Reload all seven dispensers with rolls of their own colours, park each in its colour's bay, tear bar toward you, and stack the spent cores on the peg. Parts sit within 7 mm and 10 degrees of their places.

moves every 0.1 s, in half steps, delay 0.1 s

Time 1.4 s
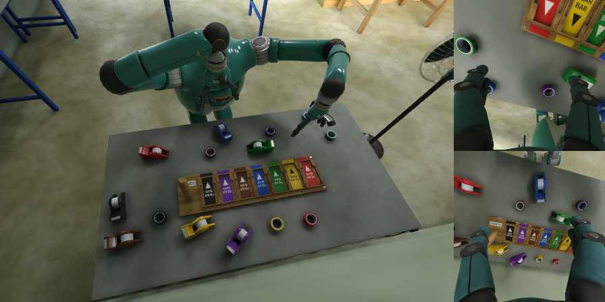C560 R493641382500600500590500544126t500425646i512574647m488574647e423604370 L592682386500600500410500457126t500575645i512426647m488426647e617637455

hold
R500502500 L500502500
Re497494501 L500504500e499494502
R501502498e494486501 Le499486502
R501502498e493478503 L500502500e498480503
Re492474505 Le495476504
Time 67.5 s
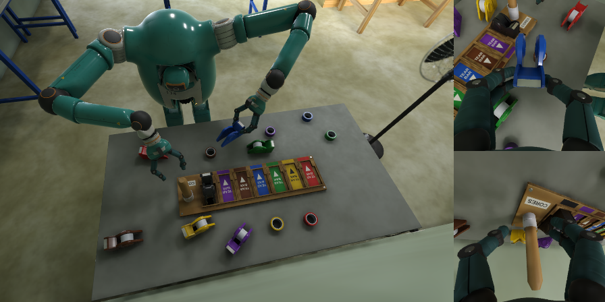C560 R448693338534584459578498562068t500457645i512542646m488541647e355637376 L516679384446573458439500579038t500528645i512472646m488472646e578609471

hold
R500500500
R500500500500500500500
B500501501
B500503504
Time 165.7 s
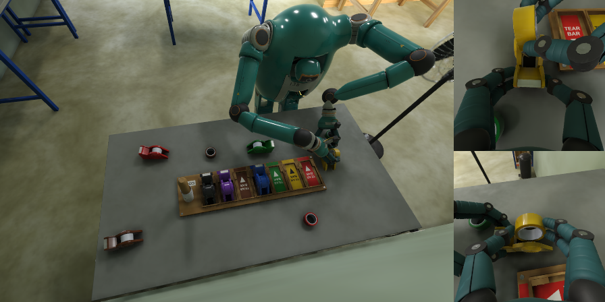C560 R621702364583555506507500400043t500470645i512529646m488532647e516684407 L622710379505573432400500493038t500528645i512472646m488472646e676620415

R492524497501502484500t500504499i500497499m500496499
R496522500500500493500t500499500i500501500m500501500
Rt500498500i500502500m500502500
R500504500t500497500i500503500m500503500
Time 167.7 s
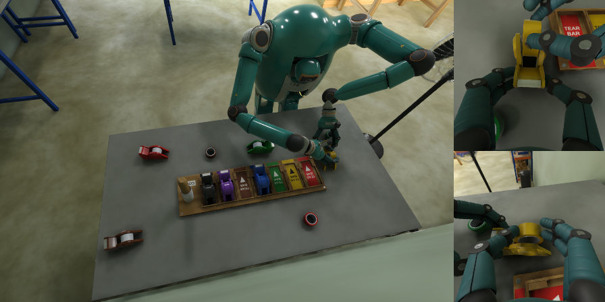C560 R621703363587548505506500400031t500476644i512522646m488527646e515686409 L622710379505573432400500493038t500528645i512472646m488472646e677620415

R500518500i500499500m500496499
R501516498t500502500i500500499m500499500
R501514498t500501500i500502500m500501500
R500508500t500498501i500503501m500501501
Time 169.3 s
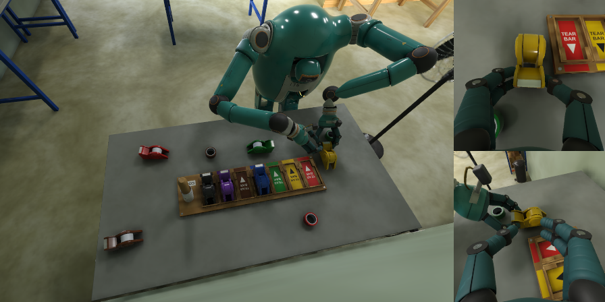C560 R594685368581559499496503400037t500473645i512526646m488526647e494675411 L620705378507573432401499489038t500528645i512472646m488472646e676618415

R384482535504514519500 L401472462494454501500e366512475
R384482535504516519500 L386478455489460495500e349524486
R392484535504516517500 L388478449487484487500e360522500
R399484535502516516500 L394470443490508482500
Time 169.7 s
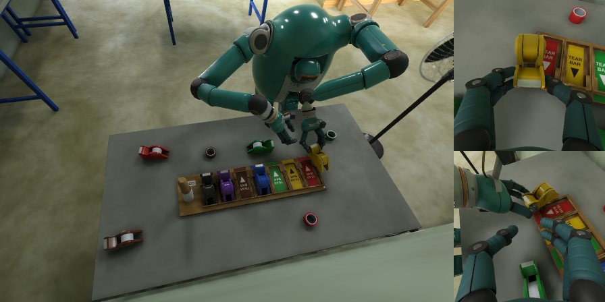C560 R568681376571570491484504401037t500473645i512526646m488526647e474664424 L599699369528570434408500461038t500528645i512472646m488472646e650620410

R423490526501512513500 L409462446500522493500
R450492515502508508500 L423460450509528508500
R477496506 L444488461511526512500
L466520475508518510500
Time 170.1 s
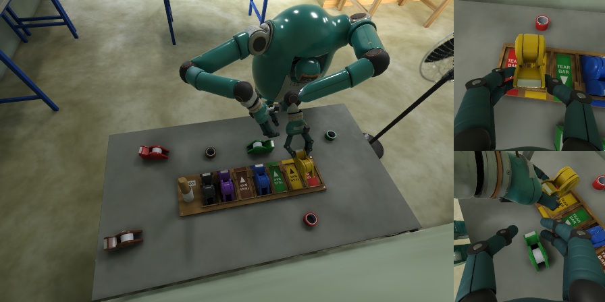C560 R553678381564575486475503403037t500473645i512526646m488526647e462653437 L578692358517572432403502477038t500528645i512472646m488472646e635620412

L483540489504510505500
L496542495501504503500
L501528498
hold
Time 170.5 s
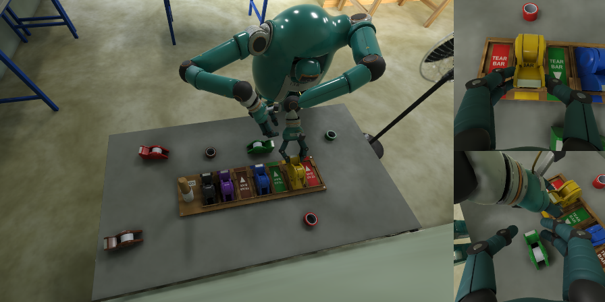C560 R553679381564575486475503403037t500473645i512526646m488526647e462653437 L576700356513573433402500481038t500528645i512472646m488472646e634626412

hold
hold
L504506498
L504510493
L504514493
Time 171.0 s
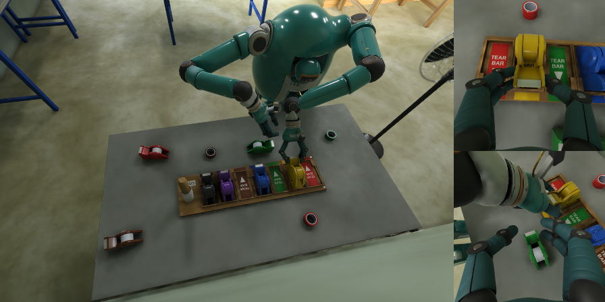C560 R553679381564575486475503403037t500473645i512526646m488526647e462653437 L576701356512573433402500481038t500528645i512472646m488472646e634626411

L501514498
L500516500
L500516500t500481494i500515497m500514497
L500518500t500493498i500505499m500505499
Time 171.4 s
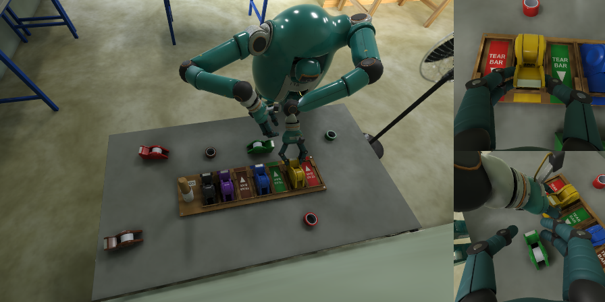C560 R553679381564575486475503403037t500473645i512526646m488526647e462653437 L577704355513573433402500481038t500528645i512472646m488472646e634628411

L500518500t500501500i500499500m500499500
L500512500500502500500t500502500i500498500m500498500
Lt500502500i500498500m500498500
hold
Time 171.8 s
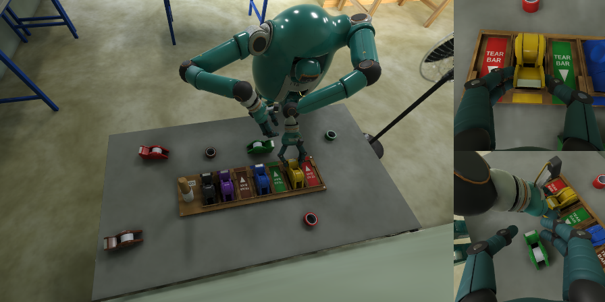C560 R553679381564575486475503403037t500473645i512526646m488526647e462653437 L577707355512573433402500482043t500530645i512470647m488470646e634630411

Lt500501500
R497500501 L501498503
R485500505501504503500 L497484515
R467500510502506508500 L494468527
R443500518502508511500 L487454535503506499500
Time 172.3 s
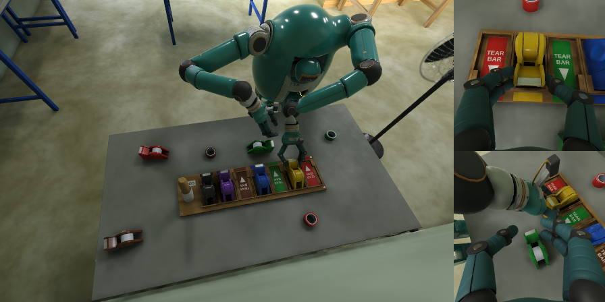C560 R551679381563576485473503404037t500473645i512526646m488526647e460651440 L576705357512573433402500482044t500531645i512469647m488469646e634628411

R423500524503512514500 L480446535507514500500t500504500i500496500m500496500
R416500527504514517500 L471448519516532501500t500509500i500492500m500492500
R420500524502514516500 L460452503521548501500
R438500519501512513500 L453456496521560501500
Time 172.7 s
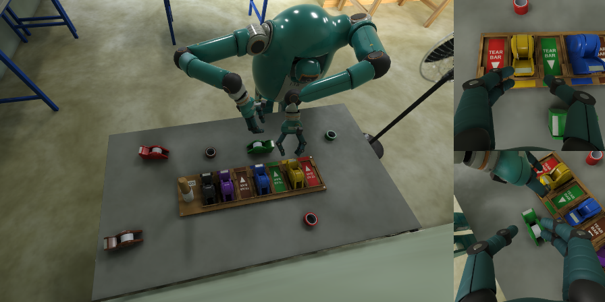C560 R536679386554582482466502406037t500473645i512526646m488526647e456645450 L572695363503577436400500495051t500534645i512466647m488466646e638621411

R458500513502508508500 L451460499519566503500
R480500506501504506500 L450480511515570503500
L450502525510572499500
L460518536506572499500
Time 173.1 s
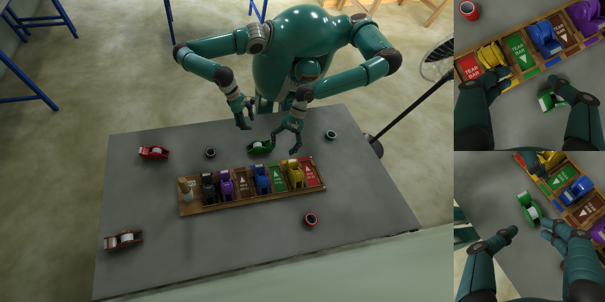C560 R526679389547586479460500408037t500473645i512526646m488526647e454646458 L559688365472585456412496548061t500540645i512462647m488462646e645620411

L477526542503574499500
R500500500 L503528543498572506500
L526524541493570515500
L541522536490568520500
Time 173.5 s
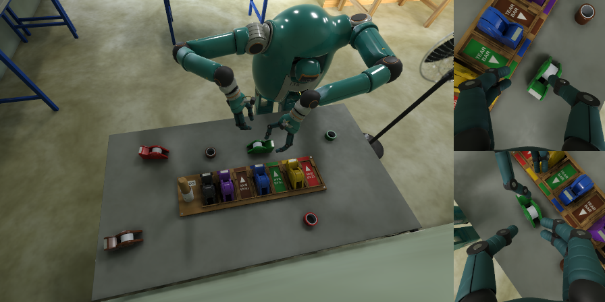C560 R526679389547586479460500408037t500473645i512526646m488526647e454646458 L556693374452584477449495586061t500540645i512462647m488462646e656629410

L546518532488564523500
L536514526487548520500
L522510517491532513500
L511506509496516507500
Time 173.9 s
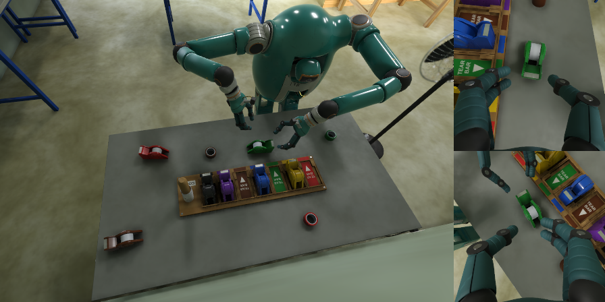C560 R526679388547586479460500408037t500473645i512526646m488526647e454646458 L563696380435575492485498599061t500540645i512462647m488462646e670639412

L503502502
hold
hold
L491518499500502500500
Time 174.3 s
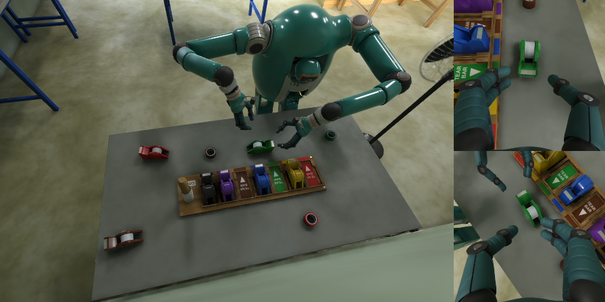C560 R526679389547586479460500408037t500473645i512526646m488526647e454646458 L564696382432573495492500600061t500540645i512462647m488462646e672642413

L483536496
L474548495
L469548497t500496501i500504500m500504500
L469542499t500488501i500512500m500512500
